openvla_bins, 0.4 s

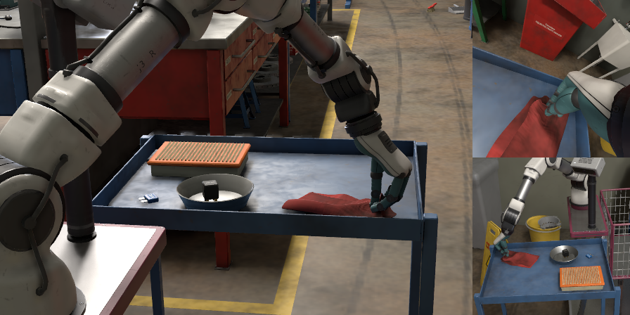R 261 81 1433, -17 89 42, 86 34 -37, 0, tips 14 39 126, 18 54 126, 5 46 124, -13 47 121. Camera 576, -3 -95 -32

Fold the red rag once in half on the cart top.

126 129 123 127 129 125 1 127 113 133 129 138 131 127 138 129 128 135 128
